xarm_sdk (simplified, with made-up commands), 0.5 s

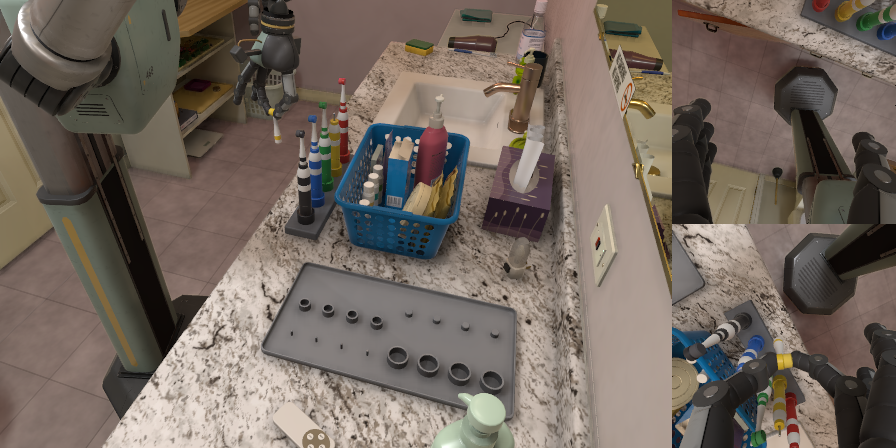R 362 -48 247, -12 -8 -99, -80 60 5, 7, tips 0 -12 143, 23 79 144, 0 12 146, -23 79 145. L 301 207 345, 0 0 -100, 0 -100 0, 126, tips 0 76 145, 23 -74 147, 0 -74 147, -23 -74 147. Base. Camera 539 -893 670, -5 76 -64, 100 6 0
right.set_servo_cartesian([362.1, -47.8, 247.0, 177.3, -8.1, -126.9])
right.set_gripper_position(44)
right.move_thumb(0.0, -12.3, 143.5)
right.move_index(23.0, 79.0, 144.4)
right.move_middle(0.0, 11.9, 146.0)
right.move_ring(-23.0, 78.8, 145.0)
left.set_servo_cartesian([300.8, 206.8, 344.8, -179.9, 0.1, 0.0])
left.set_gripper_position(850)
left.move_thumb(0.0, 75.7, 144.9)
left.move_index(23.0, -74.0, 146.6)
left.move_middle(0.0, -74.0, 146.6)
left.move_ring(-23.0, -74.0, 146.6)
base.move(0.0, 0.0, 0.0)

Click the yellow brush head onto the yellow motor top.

right.set_servo_cartesian([440.1, 57.8, 290.1, 176.3, -8.5, -108.7])
right.set_gripper_position(0)
right.move_thumb(0.0, 15.2, 127.8)
right.move_index(23.0, 78.6, 144.6)
right.move_middle(0.0, -31.1, 115.0)
right.move_ring(-23.0, 78.6, 145.2)
left.set_servo_cartesian([300.7, 207.5, 344.9, -180.0, 0.1, 0.0])
base.move(0.1, -0.1, 0.0)
